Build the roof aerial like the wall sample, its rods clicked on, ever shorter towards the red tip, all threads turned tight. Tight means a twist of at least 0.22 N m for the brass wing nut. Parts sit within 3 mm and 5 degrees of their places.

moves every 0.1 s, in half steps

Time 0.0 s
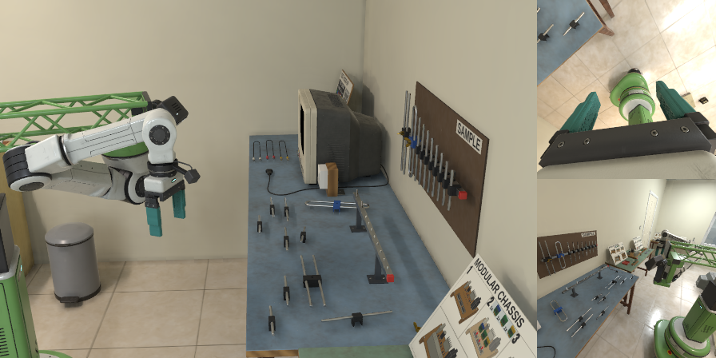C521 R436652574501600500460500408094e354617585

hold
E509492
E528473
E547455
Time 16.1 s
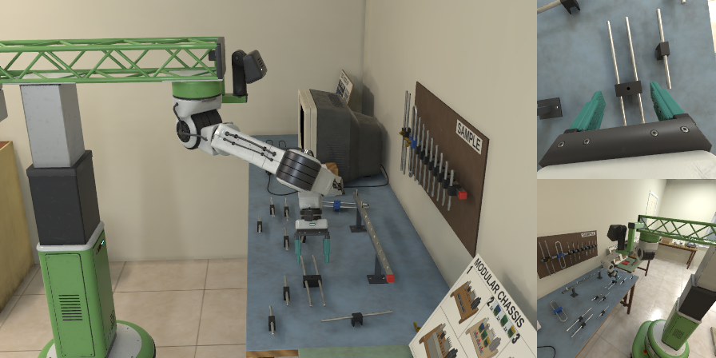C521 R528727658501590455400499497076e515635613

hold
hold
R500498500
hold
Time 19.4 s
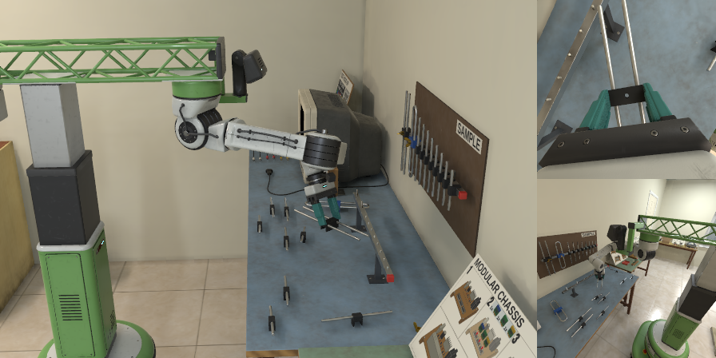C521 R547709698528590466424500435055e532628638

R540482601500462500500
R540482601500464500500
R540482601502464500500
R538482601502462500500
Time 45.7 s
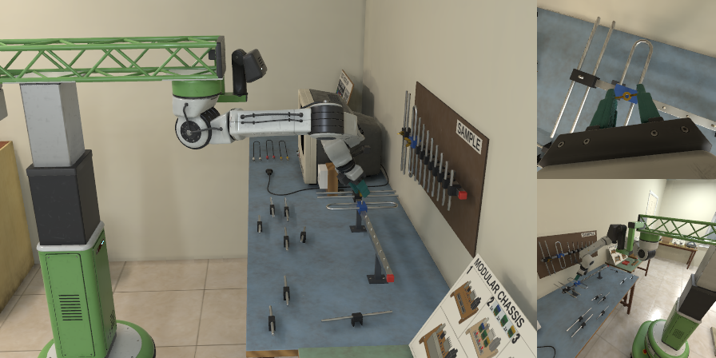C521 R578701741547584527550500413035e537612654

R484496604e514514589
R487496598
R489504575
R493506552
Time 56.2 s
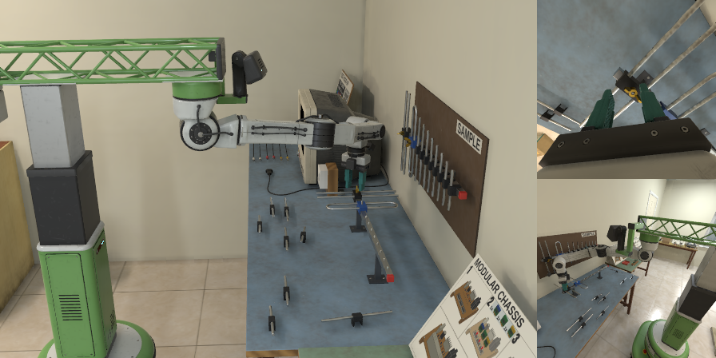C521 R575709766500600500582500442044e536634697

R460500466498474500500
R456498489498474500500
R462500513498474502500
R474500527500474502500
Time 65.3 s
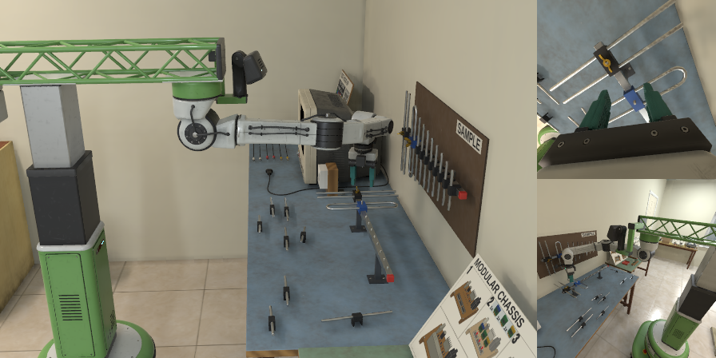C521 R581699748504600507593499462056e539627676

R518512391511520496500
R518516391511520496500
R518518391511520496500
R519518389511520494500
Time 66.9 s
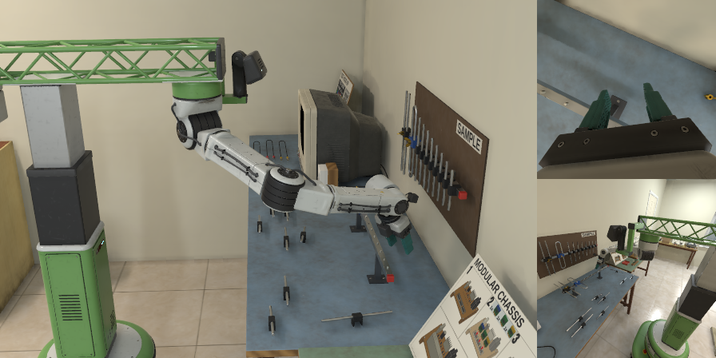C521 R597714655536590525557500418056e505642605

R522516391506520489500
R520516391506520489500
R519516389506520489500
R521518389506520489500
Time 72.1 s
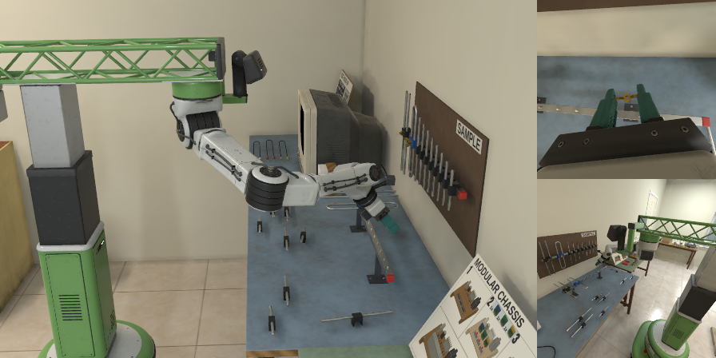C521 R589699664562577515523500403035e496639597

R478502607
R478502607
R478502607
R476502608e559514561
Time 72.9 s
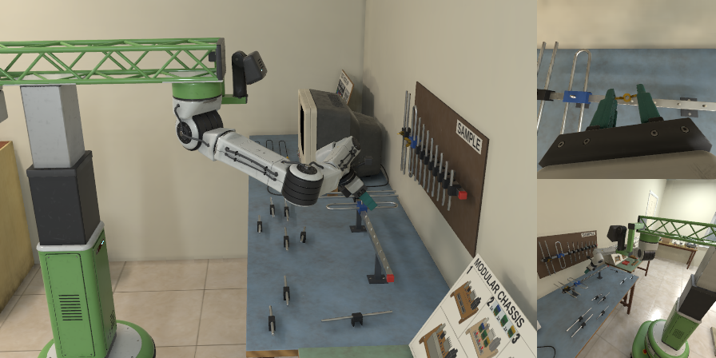C521 R580700710562577515523500403035e519646622

R478502607
R479502601
R480506593
R484510574
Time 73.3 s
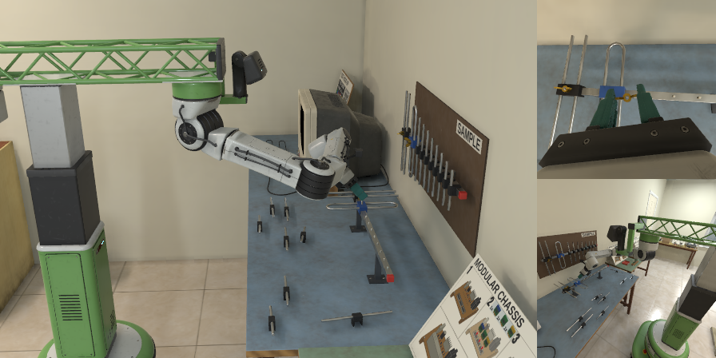C521 R576701731561578514523500403035e528649641

R489512551
R494508525
hold
hold
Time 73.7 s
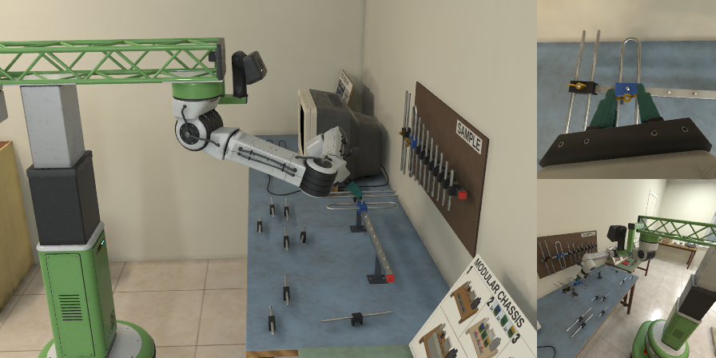C521 R575702738562577515523500403035e530651647

hold
R515504504
R528512507
R528520507e502502512
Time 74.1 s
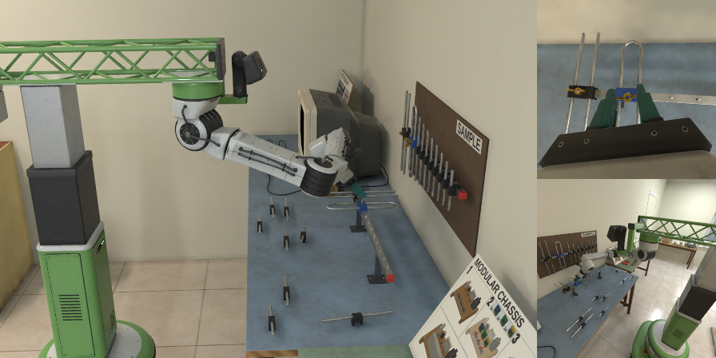C521 R579704739561578514523500403035e530651648

R517520505e501502508
R507512503
hold
hold
R500500500
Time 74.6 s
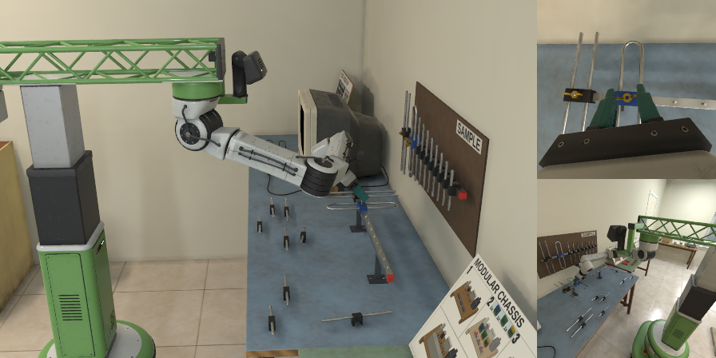C521 R580706740562577515523500403035e531652649

R500502500
R500504500
R500506500
R500510500
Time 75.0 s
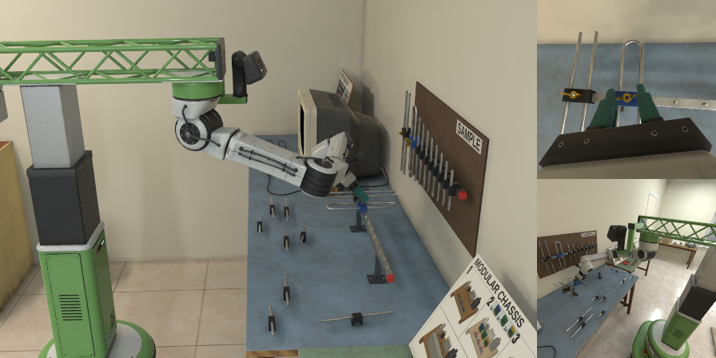C521 R580707740562577515523500403035e530652650

R500512500
R500498500
hold
hold
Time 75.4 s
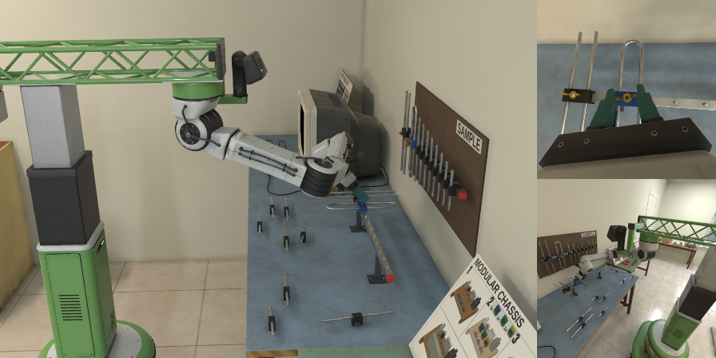C521 R580707740561577515523500403035e531652650

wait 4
R498496500
hold
hold
R500502498
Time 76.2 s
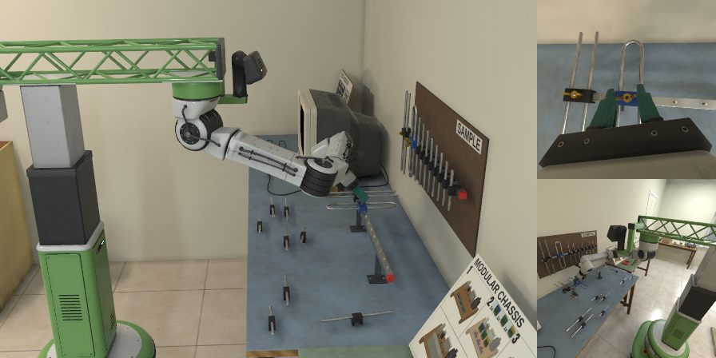C521 R580707740562577515523500403035e531652650

hold
R500504500
R500506500
R498510500
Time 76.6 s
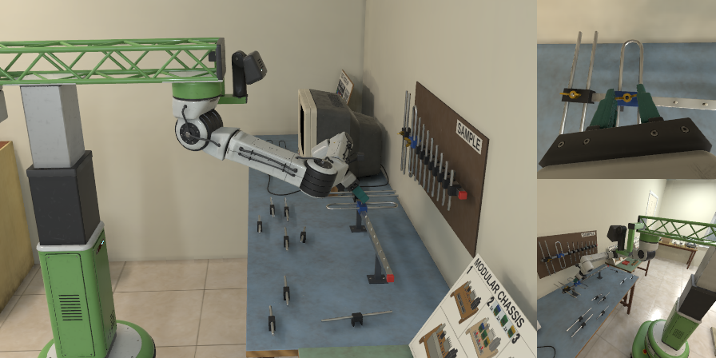C521 R580708740562577515523500403035e530652649

R498514500
R498512500
R498512500
R498500500
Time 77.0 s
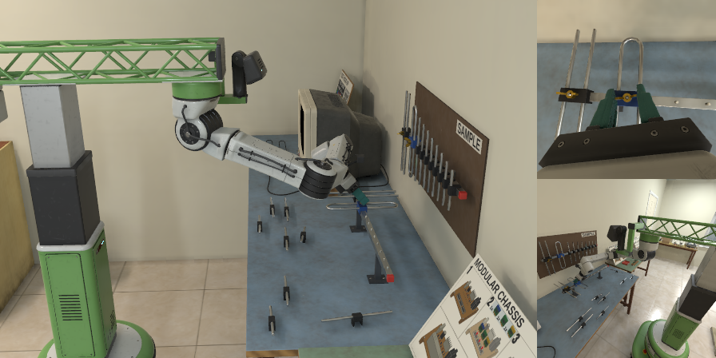C521 R580709739562577515523500403035e530653649

hold
hold
hold
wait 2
R498500500500514500500
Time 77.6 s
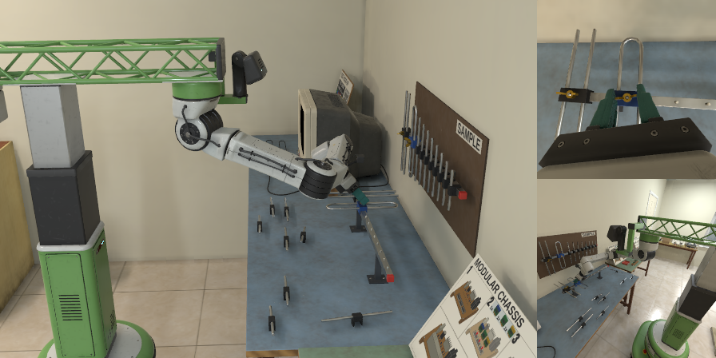C521 R580709739562577515523500403035e530653649

R500502498500530500500
R500502498500538502500
R500502498500538502500
R500502498500538500500e511494549
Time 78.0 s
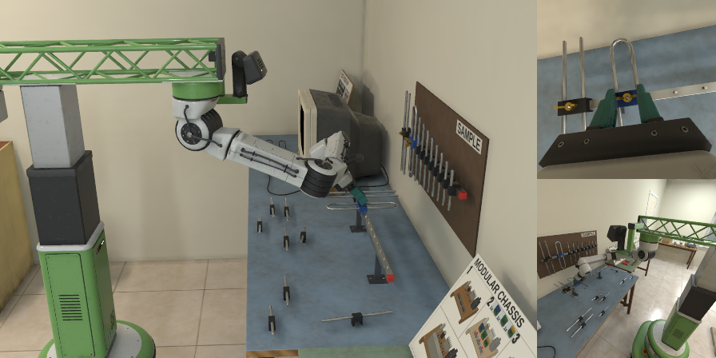C521 R580709739563577499499500400035e531655657

R500502498500536500510e514480546
R500500498500524500509e514474532
R500498500
hold
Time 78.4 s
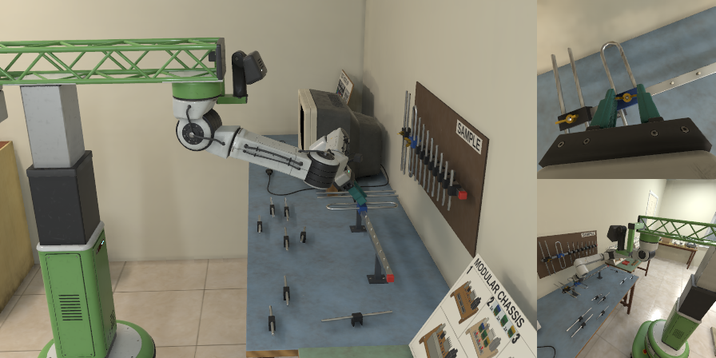C521 R580709739562577488482500402038e534651664

R500498500501500504500e504490499
R500498498503500516500e508476499
R500498498505500528500
R498498500506500535500
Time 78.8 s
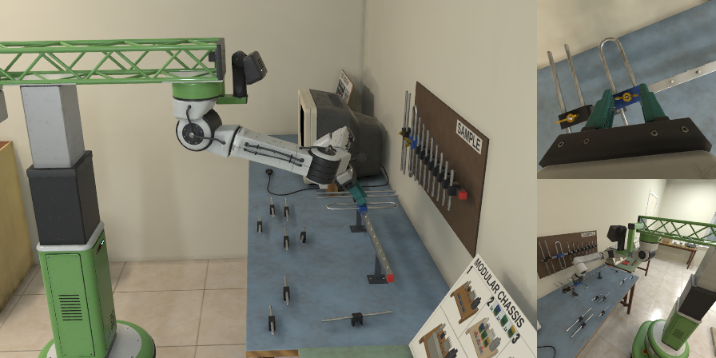C521 R580709739554584490482500402044e535648664

R496500501507500537500
R496498503507500537500
R496498501509500537500
R496500501509500537500
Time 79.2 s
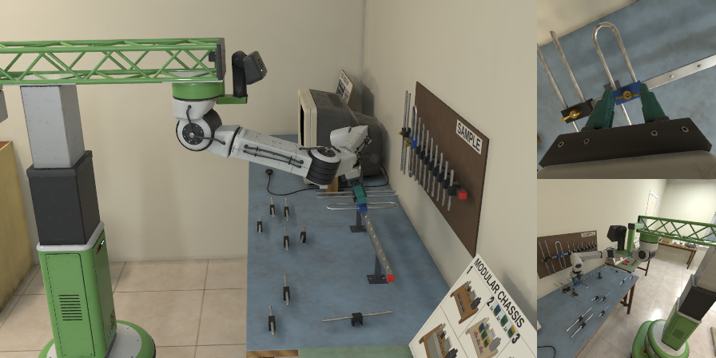C521 R579709739529596495482500402044e535649664

R498500500506500535500
R496500501506500535500
R496500501506500533500
R498500500504500522500
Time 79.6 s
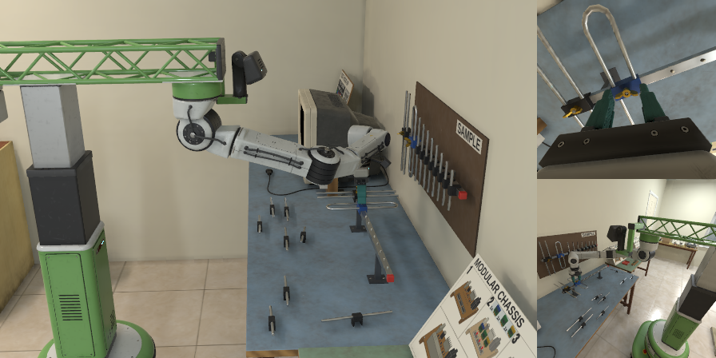C521 R579709739503600500482500402044e535650668

hold
hold
hold
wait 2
R502500498
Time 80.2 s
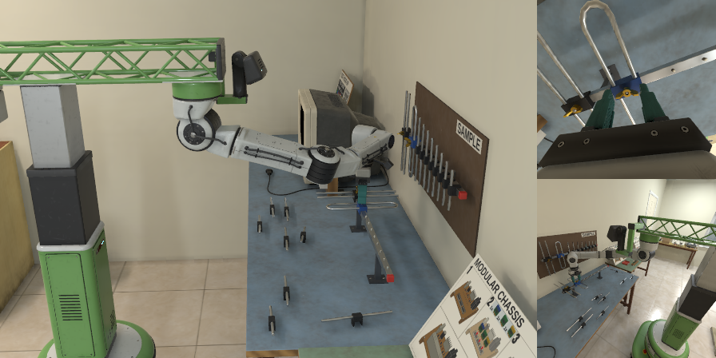C521 R579709739500600500482500402044e535650669

hold
hold
hold
R523498494
R541498493500498500500
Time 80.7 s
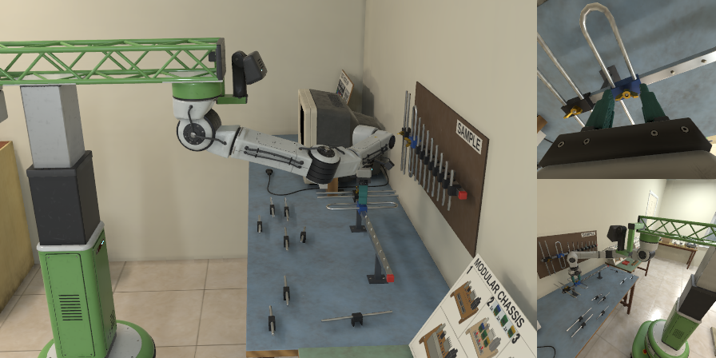C521 R579709739500600500482500402044e535649670

R525498506500490500500
R492500522500480500500
R465500518500474500500
R451500509500472500500
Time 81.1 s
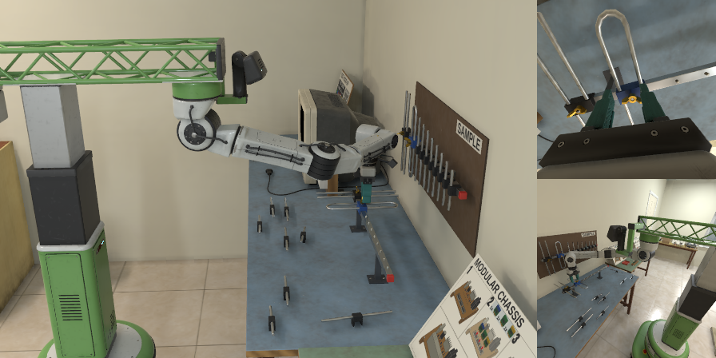C521 R581709741500600500494500400044e535648672

R447500509500472500500
R452500516500474500500
R468500528500474500500
R488498537500474502500
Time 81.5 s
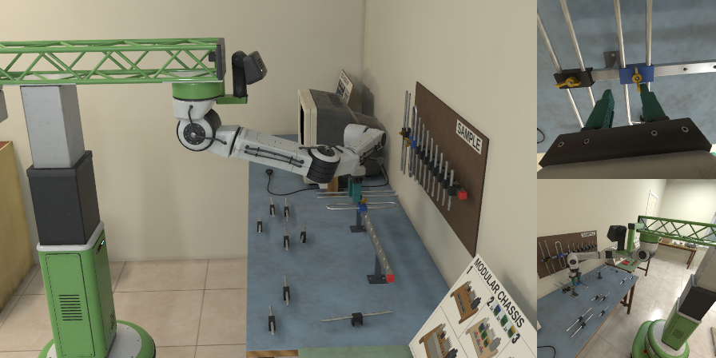C521 R572709743500600500512500401044e535649670

R512498536500472502500
R531498525500472500500
R539498515500474500500
R542498507502474500500
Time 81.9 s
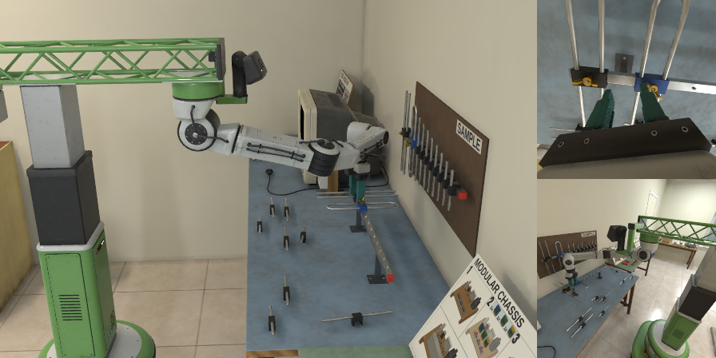C521 R577709750499600500533500406044e536647679

R534500486502474498500
R523500468500472498500
R501500457500472500500
R480500457500474500500
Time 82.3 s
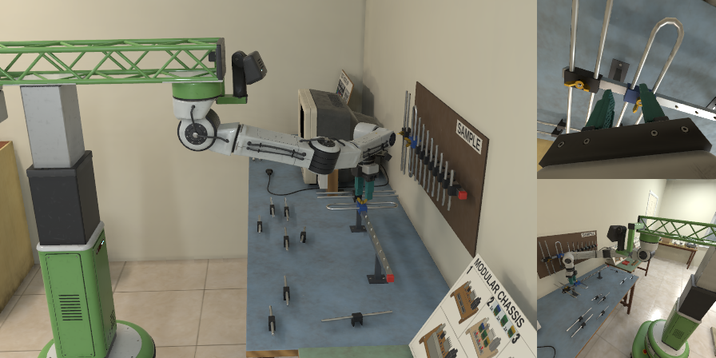C521 R581709745500600500552500414043e536646676

R464500458500474500500
R455500463498474500500
R452500482500474500500e493516463
R454500502500474500500
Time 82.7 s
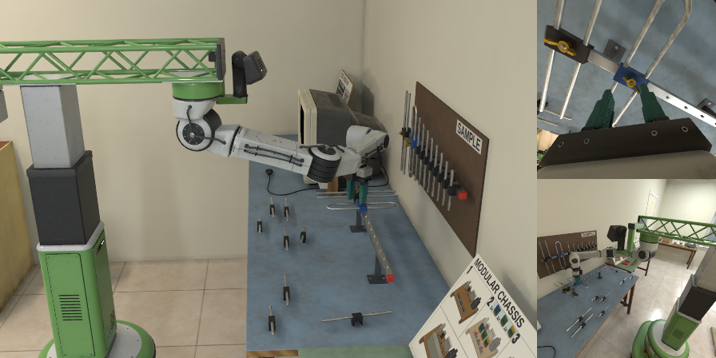C521 R573709738501600500567500426044e535648665

R467500522500472502500
R483500533498472502500
R503500540500474500500
R517498540500474500500
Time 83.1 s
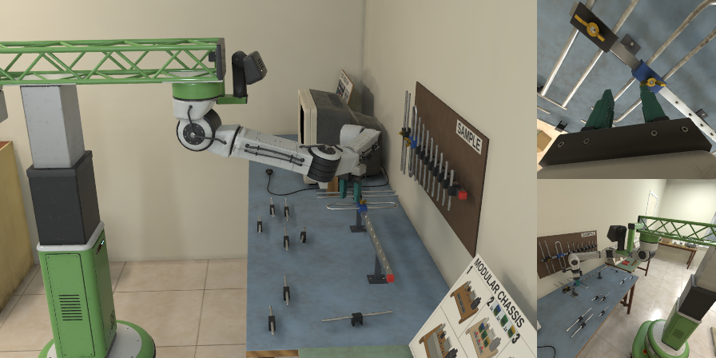C521 R569710744500600499580499440044e535648669

R530498531502472500500
R535498516502472500500
R535500490500474500500
R530498472500474500500
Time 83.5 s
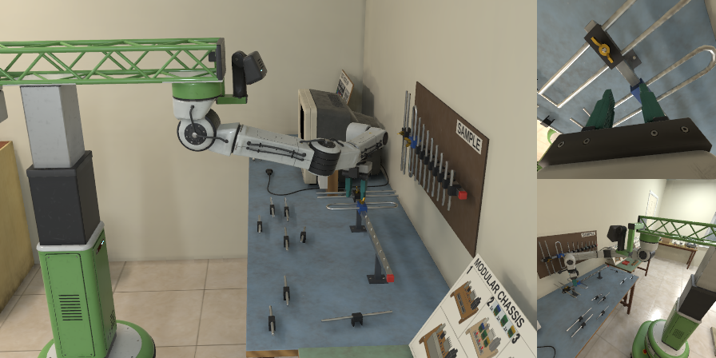C521 R575710747500600500591500458043e536646675

R516498455500474500500
R499500445500474500500
R484500444500474498500
R475500452500472500500
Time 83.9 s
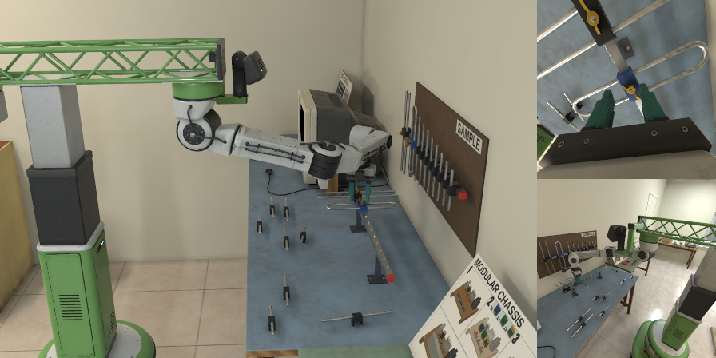C521 R576710737500600500597500476044e536646665

R465500472500472500500
R458500493500474500500
R466500516500474502500
R479500532498474502500
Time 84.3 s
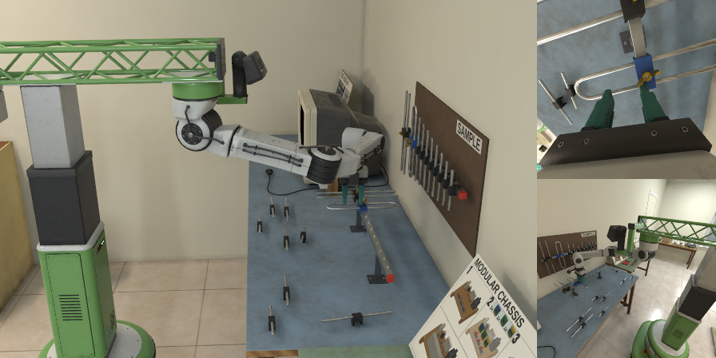C521 R569710734501600500600499493044e535646659

R491500542498474500500
R498498545500472500500
R514498536502472500500
R532498519500472500500
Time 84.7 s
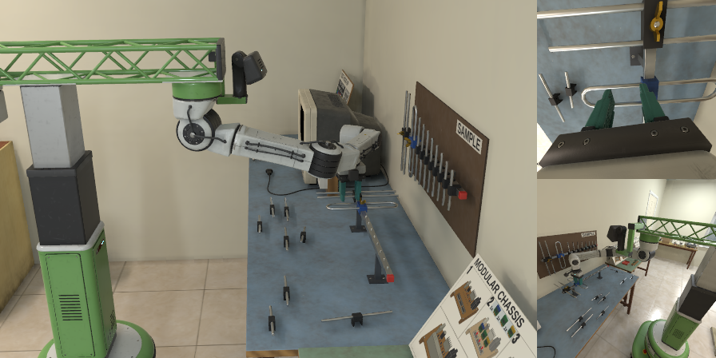C521 R569710743500600500599500516043e536645667

R540500495500474500500
R539498477502474500500
R533500458502474500500
R526500449500474500500
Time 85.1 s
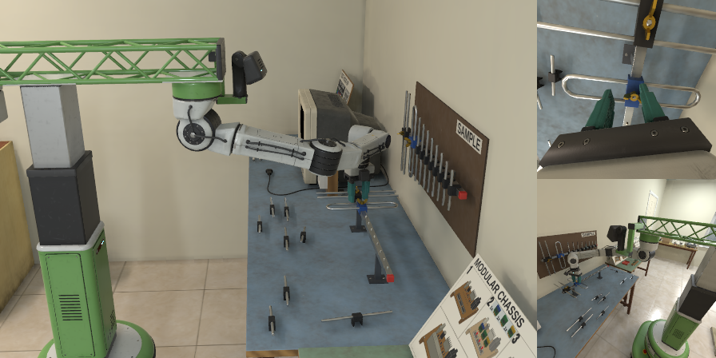C521 R575710741500600500594500533043e536643667

R511500447500474498500e494504456
R492498455500472500500e492508455
R476500468500472500500
R465500484498474500500
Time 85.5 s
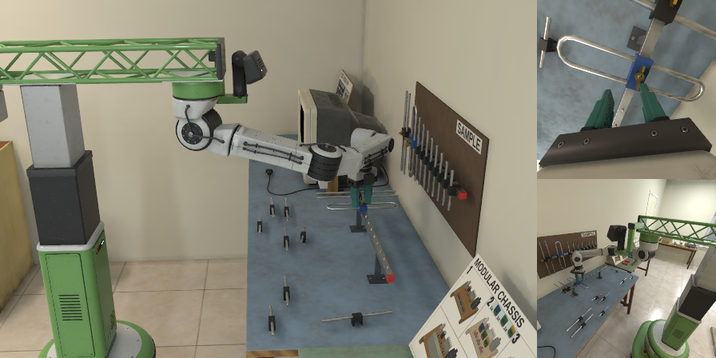C521 R576710730500600501585499553045e535644658

R461500507498474500500
R468500526500474500500
R476500537500474502500
R485498541500472502500
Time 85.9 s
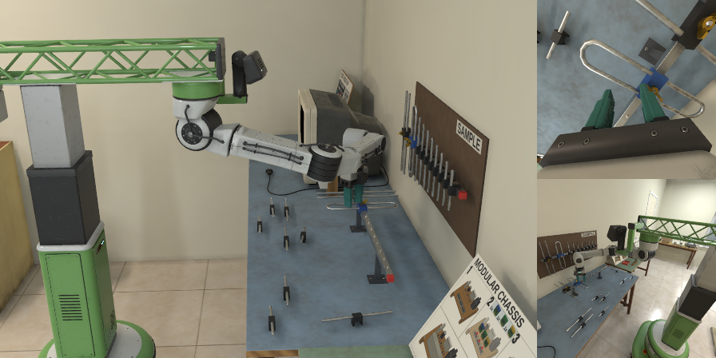C521 R569710734500600500573500568044e535644659

R508498535500472500500
R529500527500474500500
R544500509502474500500
R547500492502474500500
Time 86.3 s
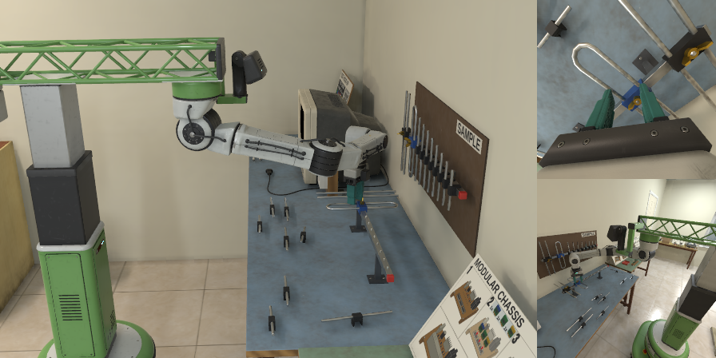C521 R574710739499600500558501581043e536643666

R537504491502484498500
R521510506
hold
R501502504
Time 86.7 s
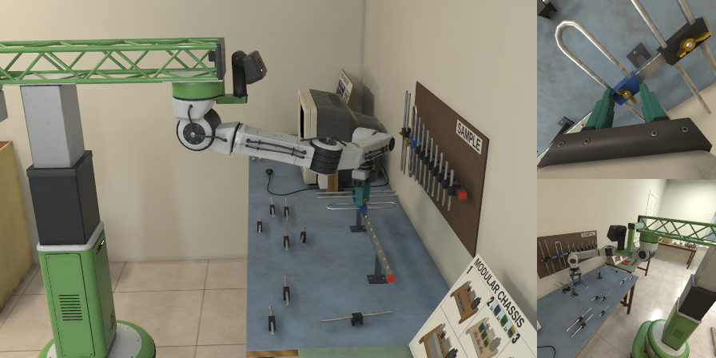C521 R579712739500600500552500585044e537643668

hold
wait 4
R498498502
hold
hold
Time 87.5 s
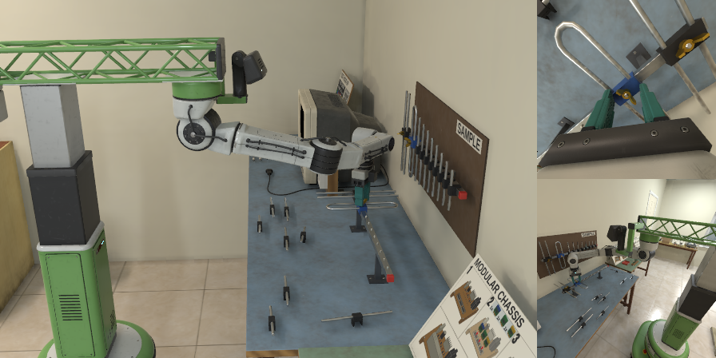C521 R579711739500600500552500585044e537643668

hold
R500500500500500500463
hold
hold
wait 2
